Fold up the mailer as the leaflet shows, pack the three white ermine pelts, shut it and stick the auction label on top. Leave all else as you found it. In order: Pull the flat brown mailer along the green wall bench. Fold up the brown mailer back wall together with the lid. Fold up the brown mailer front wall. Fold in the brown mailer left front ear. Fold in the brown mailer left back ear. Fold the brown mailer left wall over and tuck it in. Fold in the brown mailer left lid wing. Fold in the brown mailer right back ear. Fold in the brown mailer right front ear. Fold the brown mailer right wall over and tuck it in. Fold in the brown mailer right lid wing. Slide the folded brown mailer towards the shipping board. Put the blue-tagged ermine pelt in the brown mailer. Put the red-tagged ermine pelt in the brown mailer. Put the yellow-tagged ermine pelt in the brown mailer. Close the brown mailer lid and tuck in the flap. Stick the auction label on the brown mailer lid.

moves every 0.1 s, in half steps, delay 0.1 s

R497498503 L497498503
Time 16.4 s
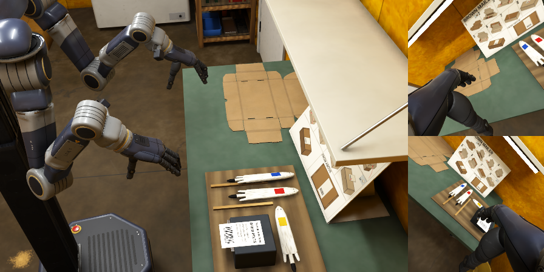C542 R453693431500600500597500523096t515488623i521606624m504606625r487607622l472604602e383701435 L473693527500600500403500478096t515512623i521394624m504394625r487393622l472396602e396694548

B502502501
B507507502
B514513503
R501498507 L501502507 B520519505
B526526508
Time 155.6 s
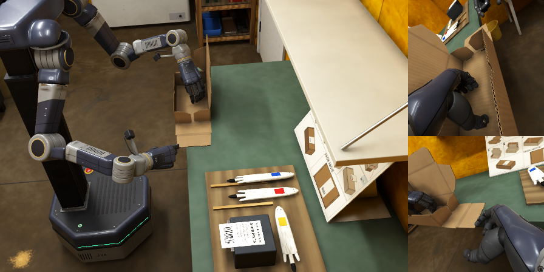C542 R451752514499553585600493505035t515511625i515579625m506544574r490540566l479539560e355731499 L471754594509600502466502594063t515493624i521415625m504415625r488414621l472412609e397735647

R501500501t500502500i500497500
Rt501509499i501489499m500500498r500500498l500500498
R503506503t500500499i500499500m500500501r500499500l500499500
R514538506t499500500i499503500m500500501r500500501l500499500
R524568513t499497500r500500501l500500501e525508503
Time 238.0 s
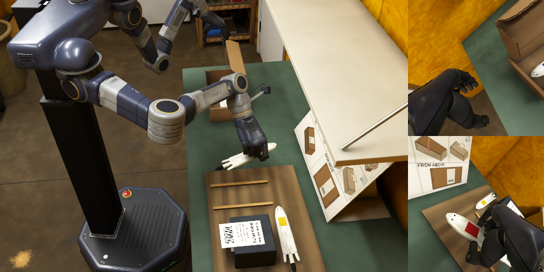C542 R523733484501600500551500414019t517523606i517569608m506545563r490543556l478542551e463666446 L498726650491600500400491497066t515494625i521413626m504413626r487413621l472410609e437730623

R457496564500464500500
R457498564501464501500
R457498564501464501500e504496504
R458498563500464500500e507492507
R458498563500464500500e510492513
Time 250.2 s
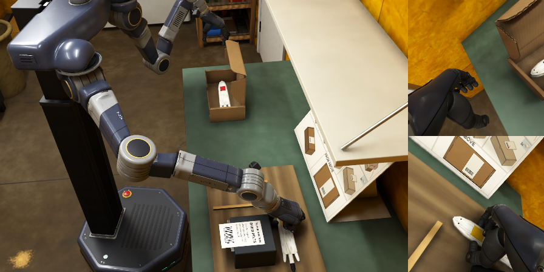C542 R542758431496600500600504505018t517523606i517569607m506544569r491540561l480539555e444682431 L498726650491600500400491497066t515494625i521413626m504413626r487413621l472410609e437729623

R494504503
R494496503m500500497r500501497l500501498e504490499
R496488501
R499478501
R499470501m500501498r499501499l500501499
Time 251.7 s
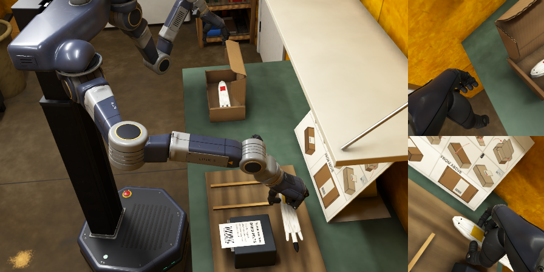C542 R542734432495600500600505506018t517524607i517569607m506545563r490543556l478542550e442667427 L499726650491600500400491497066t515494625i521413626m504413626r487413621l472410609e437730623

hold
hold
R496498501
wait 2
R499498501
hold
R497498508
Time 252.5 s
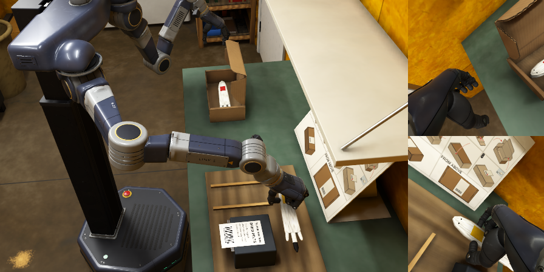C542 R542734433495600500600505506018t517524607i517569607m506545563r490543556l478542550e442667427 L499726650491600500400491497066t515494625i521413626m504413626r487413621l472410609e437730623

R488494545
R480490583500500497500
R477486603e500462500
R474486606e508458506
R470490604500498500500e511464509
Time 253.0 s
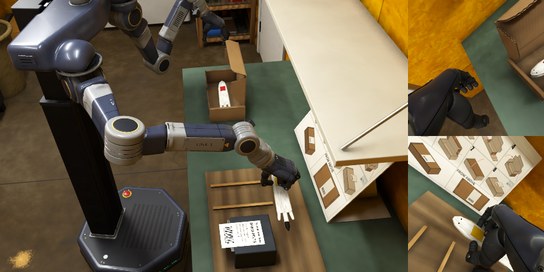C542 R537731454496600500600504506018t517524607i517569607m506545563r490543556l478542550e441659427 L498725650491600500400491497066t515494625i521413626m504413626r487413621l472410609e437729623

R464492598e513468510
R456492595e508470509
R449494594501500499500e513480510
R446498591e513484510
R445498590501500499500e515486513
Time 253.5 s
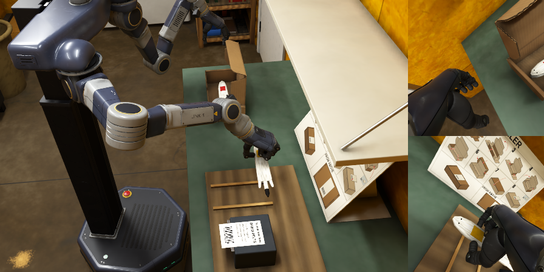C542 R526730480497600500600503506018t517524607i517569607m506545563r490543556l478542550e444651429 L499725650491600500400491497066t515494625i521413626m504413626r487413621l472410609e437729623

R442500590
R441498588500498500500
R441498588
R441498588501500499500e539510529
R442498590e547510540
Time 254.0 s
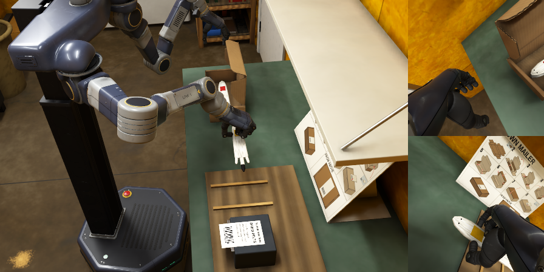C542 R510730505498600500600502507018t517524607i517569607m506545563r490543556l478542550e451652434 L499725650491600500400491497066t515494625i521413626m504413626r487413621l472410609e437729623

R442500590e553512549
R441500588500498500500e554516559
R441498588e555516566
R443498588e557520579
R449498591499500499500e557520584
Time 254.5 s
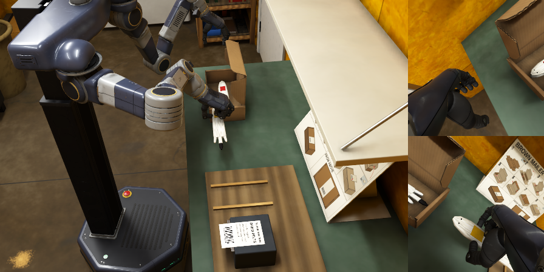C542 R493729532499600500600501508018t517524607i517569607m506545563r490543556l478542550e466656451 L499726650491600500400491497066t515494625i521413626m504413626r487413621l472410609e437729623

R459502596e554520598
R471502600e546516605
R487500604e536514607
R497504603e525520604
R501504602e515518602
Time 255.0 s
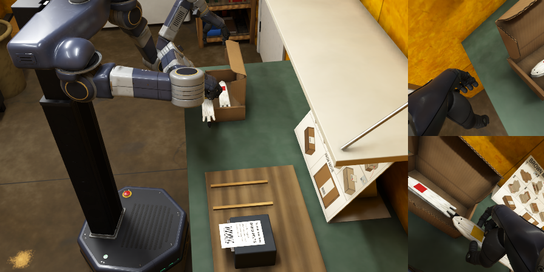C542 R488730557500600499600501508018t517524607i517569607m506545563r490543556l478542550e478661480 L498726650491600500400491497066t515494625i521413626m504413626r487413621l472410609e436729623

R503502603e507512599
R505502603e500512595
R508504601e493512590
R522512595e486516589
R540520587e482520579
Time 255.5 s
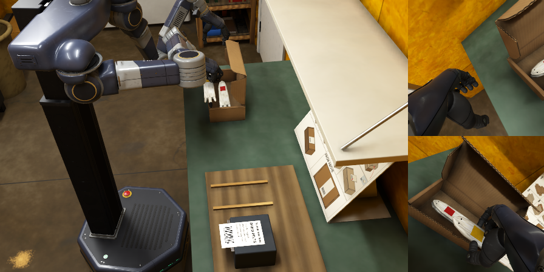C542 R492732586499600499600501508018t517524607i517569607m506545563r490543556l478542550e477665507 L499726650491600500400491497066t515494625i521413626m504413626r487413621l472410609e437729623

R554528576e479524568
R560532562e478526558
R540520533e485516537
R514506509
hold
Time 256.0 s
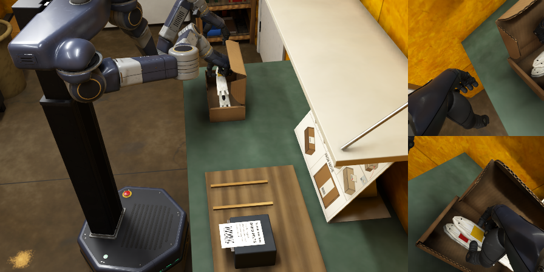C542 R503738600499600499600501508018t517524607i517569607m506545563r490543556l478542550e472670520 L499726650491600500400491497066t515494625i521413626m504413626r487413621l472410609e437729623

R499498496503500497500i501493497
hold
hold
hold
hold
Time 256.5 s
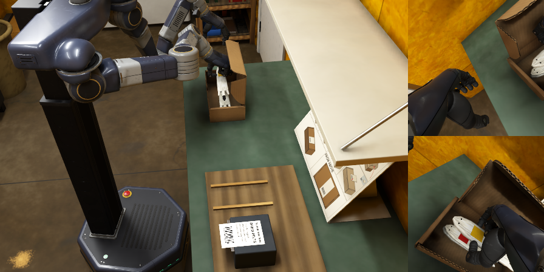C542 R503738600500600500600500508018t517524607i517568607m506545563r490543556l478542550e472670520 L499726650491600500400491497066t515494625i521413626m504413626r487413621l472410609e437729623

R497498497
R499498496
hold
R497498497
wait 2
R504522499
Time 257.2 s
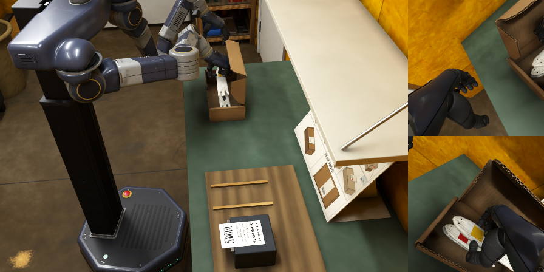C542 R503738599500600500600500508018t517524607i517568607m506545563r490543556l478542550e473670519 L499726650491600500400491497066t515494625i521413626m504413626r487413621l472410609e437729623

R510544499500502500500
R504552499
R499548499
R497538497e494514508
R497526497t500502499i501495498e496508507
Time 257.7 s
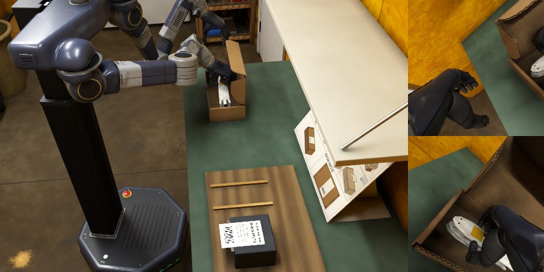C542 R504751599500600500600500507018t517524607i517568607m506545563r490543556l478542550e471676521 L499726650491600500400491497066t515494625i521413626m504413626r487413621l472410609e437730623

R499512499t500501500i500498500
Rt500499500i500501500
Rt500498500i500502500
Rt500496500i500503499
Rt498495500i499504499
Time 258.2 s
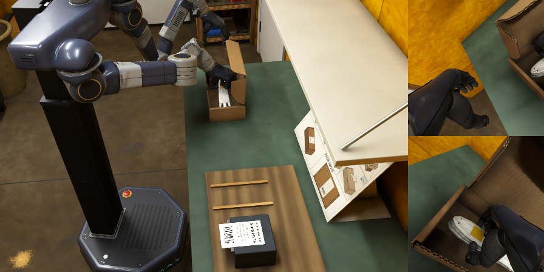C542 R504753599500600500600500507022t517521607i517571607m506545563r490543556l478542550e470677522 L499726650491600500400491497066t515494625i521413626m504413626r487413621l472410609e437730623

Rt499495500i499506500m500499505r500498504l500498503
Rm500498507r500499504l500499503
Rm500498508r500498507l501498506
Rm500500506l500499503
Rm500501504r500500504
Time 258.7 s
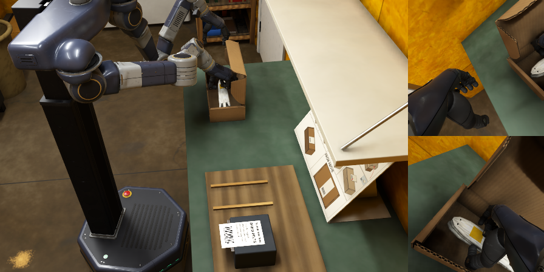C542 R504753599500600500600500507028t516516607i516577607m506542571r490541562l479539556e470677522 L499726650491600500400491497066t515494625i521413626m504413626r487413621l472410609e437730623

Rm500501503r500500502l500500502
Rr500500502
hold
Rr500500502l500500502
hold
Le486496514
Rl501500501 Le473494529
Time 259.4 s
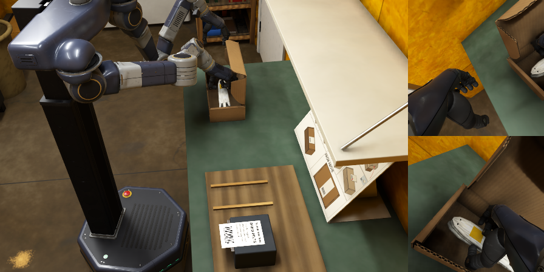C542 R504753599500600500600500507029t516516607i516577607m506543574r490541566l478539559e470677522 L499726650491600500400491497066t515494625i521413626m504413626r487413621l472410609e436729624

Le468492533
Le467490535
Le465486536
Le465484539
Le464480540
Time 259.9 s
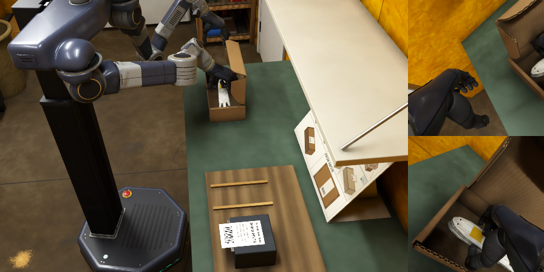C542 R504753599500600500600500507029t516516607i516577607m506543574r490541566l479539560e470677522 L499726650491600500400491497066t515494625i521413626m504413626r487413621l472410609e426726634

Le464476540
Le463472542
Le461468543
Le462462545
Le462458545
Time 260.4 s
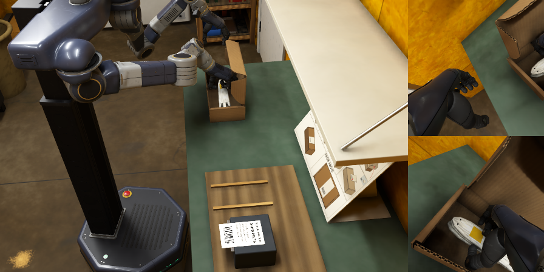C542 R504753599500600500600500507029t516516607i516577607m506543574r490541566l479539560e470677522 L499726650491600500400491497066t515494625i521413626m504413626r487413621l472410609e415718646

Le465456542
hold
hold
hold
R490454498 L538502485500500506500e541480519
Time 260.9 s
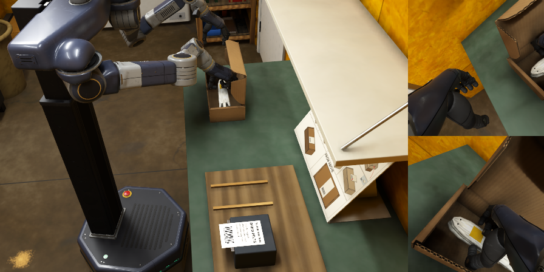C542 R504753599500600500600500507029t516516607i516577607m506543574r490541566l479539560e470677522 L499726650491600499400491497066t515494625i521413626m504413626r487413621l472410609e411712651

R480414494 L581508472500500511500e584462533
R467420471 L598510466500500514500e606458526
R451446441 L595508466500498514500e607460513
R443460424 L594506465501498513500e607460502
R440464421500498500500t499498501i499502502 L591506462501498513500e605460490
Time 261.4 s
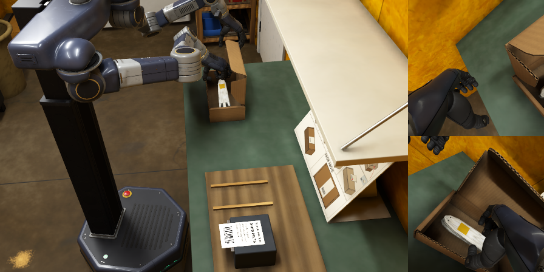C542 R496736591501600501600499507029t516516607i516577607m506543574r490541566l479539560e476667510 L520728643479598499402479497066t515494625i521413626m504413626r487413621l472410609e438701656

R450444437500490494500 L580506448501498510500e597466479
R464420457502484490500t499497503i499503504 L563504430501500507500
R476404476502480487500t499497504i499503504 L537500414500500503500
R485398487503476486500t500497505i500504506e499442462 L513496404500500500500
R489396491503474486500t500497504i500504505e495440463 L500496400500500500500
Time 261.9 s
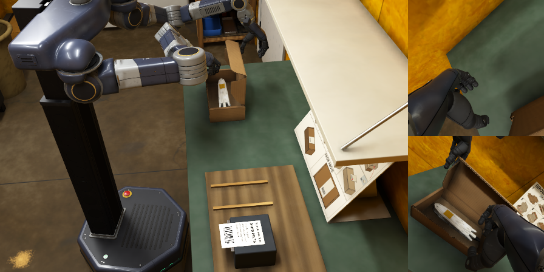C542 R487717579509600503598491520035t515513611i515581612m506543574r490541566l479539560e478654496 L537730625472596499404471496066t515494625i521413626m504413626r487413621l472410609e457696649

R496402493502474484500t500497504i500504505e492446463 L497496400
R527432502502480487500t500497504i500502503e495468466 L497496397
R561468511503486492500e499496473 L497496397
R585502516e503516486 L495498399
R586524517e504524501 L489498408
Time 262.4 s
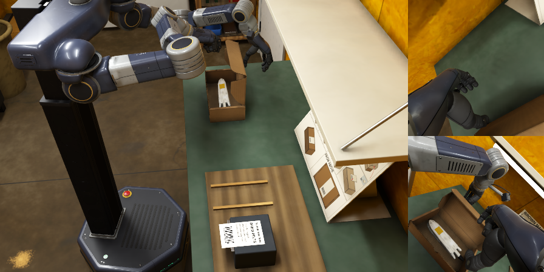C542 R496699580519598508591479537041t515508617i515586618m506543574r490541566l479539560e477648489 L537729597471596499404471496066t515494625i521413626m504413626r487413621l472410609e467697640

R552520511 L490496443
R514508503
L496496499
hold
hold
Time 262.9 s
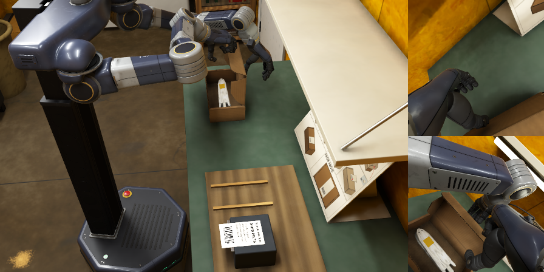C542 R505702582519598508591479537041t515508617i515585618m506543574r490541566l479539560e478650489 L536729587471596499404471496066t515494625i521413626m504413626r488413621l472410609e470697637

hold
L499498496
R499500496 L499498496
hold
hold
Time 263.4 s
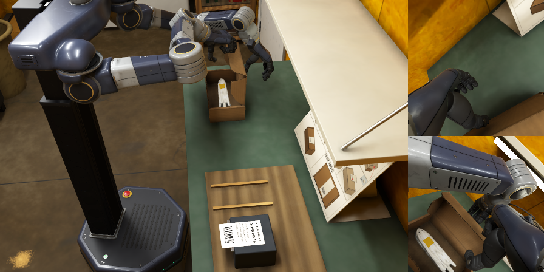C542 R506703582519598508591479537041t515508617i515585618m506543574r490541566l479539560e478651489 L536729587471596499404471496066t515494625i521413626m504413626r488413621l472410609e470697637

R497498500
hold
R496504499500498500500 L493498498
R492514500 L489498500500498500500
R490520501500496500500 L484498501500496503500
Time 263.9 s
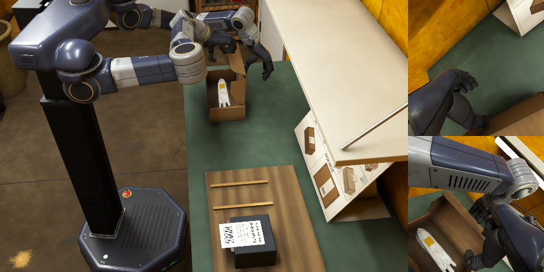C542 R505705582519598508590480538041t515508617i515585618m506543574r490541566l479539560e478651489 L535729587471596498404471495066t515494625i521413626m504413626r488413621l472410609e470697637

R489522503 L483500503500496503500
R483522500500498497500 L483500500500498506500
R470520498503498494500e500506506 L483502497500500511500
R463518497503500494500 L483504497498500513500
R462518495503500494500 L483504497498500513500
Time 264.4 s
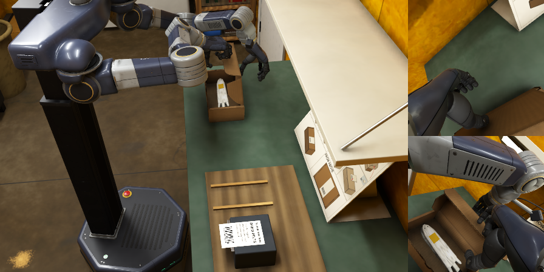C542 R500710583522597510589476539042t515508617i515586618m506543574r490541566l479539560e478654490 L531729587464593497407464494065t515493625i521413626m504413626r488413621l472410609e469698637

R463520497503500492500 L483506497500500514500
R466526497504500490500 L484506498500500514500e509490494
R466528497504500490500i500498500 L484508498500500514500
R465530495503500489500 L483508497500500514500
R468532495504500487500 L482510495500500514500
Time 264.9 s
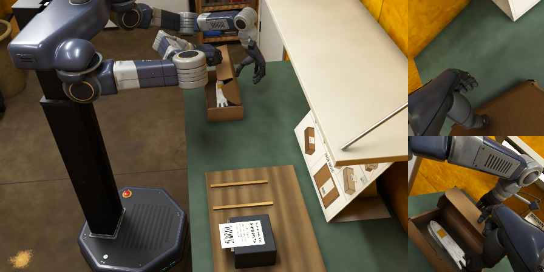C542 R491716582531594514586466538042t515508617i515587618m506543574r490541566l479539560e478659493 L527731587452587497413451494065t515493625i521413626m504413626r488413621l472410609e471697636

R470536495506500486500e501526518 L483510497500500514500
R473538495506500486500i501497501e500526523 L482512498498500516500e504500496
R472538497506500486500e498532524 L482514498498500516500e504500493
R475542497506502486500e497536525 L482516498500500514500t500502500
R477542497506502486500i500501500 L482516498500500514500
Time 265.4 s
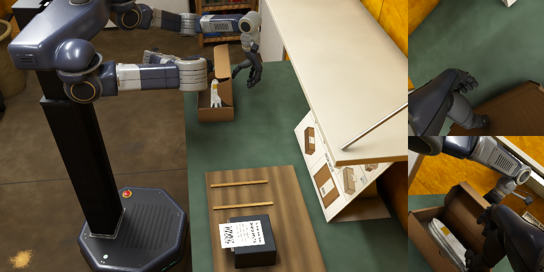C542 R484726582543588520580452536040t515508617i515584619m506543574r490541566l479539560e478667499 L522735587439579496421439495065t515493625i521413626m504413626r488413621l472410609e472697634

R477544497506500486500 L482518498500500517500
R479544498506500486500 L482518495500500517500
R484534498506500489500 L485514496498500513500
R492516497 L492506497t500500499
Re500496503 Lt500499500
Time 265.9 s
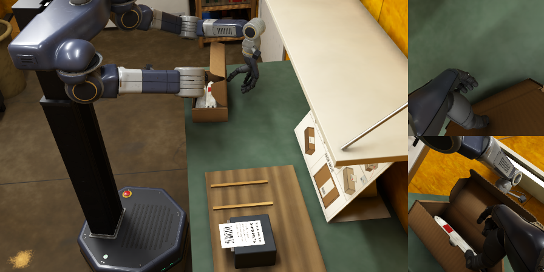C542 R480735582552582524575443533041t515509617i515585619m506543574r490541566l479539560e476677504 L518739586430571495429430495066t515494624i521413626m504413626r488413621l472410609e472699632

hold
hold
R469470499499500501500 L500492497502502490500
R445440501499502504500 L501484496502504482500
R456424501494504514500e503468509 L500480494502504479500
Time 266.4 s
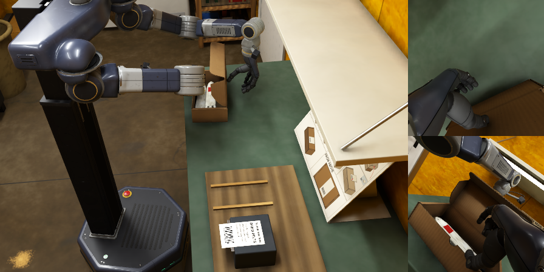C542 R475729582551583523576444533041t515509617i515585619m506543574r490541566l479539560e476675506 L519738586435576496424435496065t515493625i521413626m504413626r488413621l472410609e471699633

R480420500490506524500e509456489 L500480494499504479500
R497420497488508528500e509460478 L503482494499506479500
R506424497488508531500e507462476 L503482494502504479500
R510426499488508531500e506464480 L501482496502504479500
R517432500490506530500e505470482 L500482494499504479500
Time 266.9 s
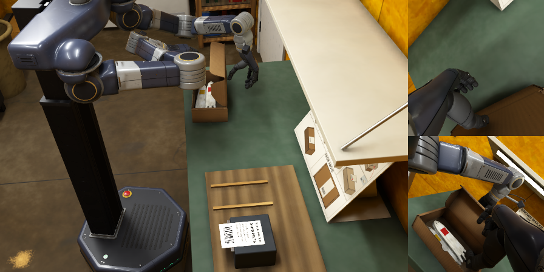C542 R473707581526596509591473531041t515508617i515585619m506543574r490541566l479539560e478664503 L521733585454589499411454500065t515493625i521413626m504413626r488413621l472410609e468700637

R544456502491504522500e506484475 L500482494499504479500
R573486504494504514500e502494465 L500482494500504480500
R589508503498502507500e505502468 L501482496502504479500
R586516503e500512475 L503484494500504480500
R552512502e502510482 L500490497500504489500
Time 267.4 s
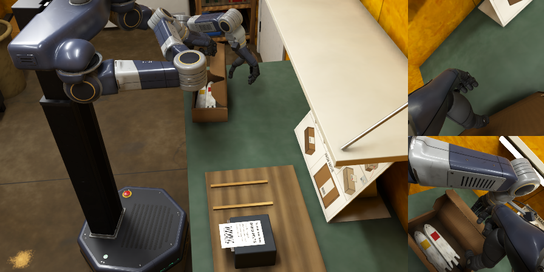C542 R493706583516599505594484530041t515508617i515585619m506543574r490541566l479539560e478663496 L522729584471596501404471503065t515493625i521413626m504413626r488413621l472410609e464701640

R516506499 L497494497
hold
hold
hold
L499500499
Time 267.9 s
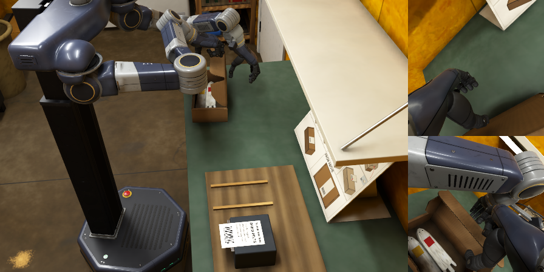C542 R494706583516599505594483530041t515508617i515585619m506543574r490541566l479539560e478663495 L522728584471596501404471504065t515493625i521413626m504413626r488413621l472410609e464701640

R497498500
hold
hold
hold
R490508498 L496498499500500497500
R486516500 L493498498
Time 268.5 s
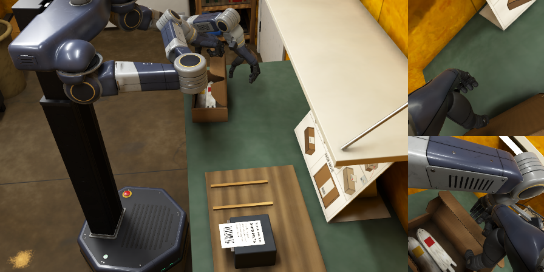C542 R494706583516598505594483530041t515508617i515585619m506543574r490541566l479539560e478663495 L522729584471596501404471504065t515493625i521413626m504413626r488413621l472410609e464702640

R484520498 L492498500500498497500
R484518498 L492498500500498497500
R479520498501500496500 L492500500500500500500
R473518498502500493500 L489502500501500504500
R472518500502500493500 L487502498501500507500
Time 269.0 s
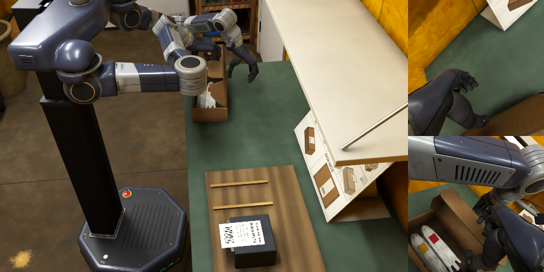C542 R489711583519598507593480530041t515508617i515586618m506543574r490541566l479539560e478666497 L520729584473596501404473503065t515493625i521413626m504413626r488413621l472410609e463702641

R470518498502500493500i500499500 L486500497500500508500
R468520498503500492500e498506513 L484500498500500511500e503492500
R468524498503500492500i500498500 L483504500501500513500e506490500
R466526499502500490500i500497500 L483506500501500516500
R466526499502500490500 L482506498501500516500
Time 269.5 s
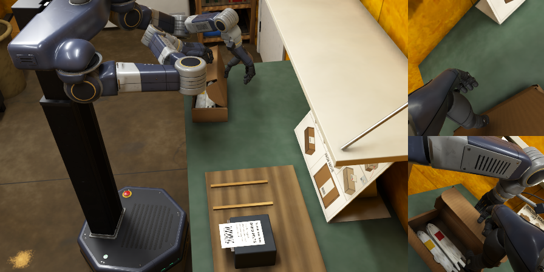C542 R482715584528596510591471529042t515508617i515587618m506543574r490541566l479539560e478669501 L516730584463593501407463503065t515493625i521413626m504413626r488413621l472410609e464701640

R469528499503500492500i500497500 L483508500501500516500t500501500
R470530498503500492500 L480510500501500516500t500503500
R472530497502500490500 L479510498500500517500e506494497
R473528498502500490500 L482510498501500516500t500504500e507490502
R483518500503500494500i501499501 L489506500500500508500e504492501
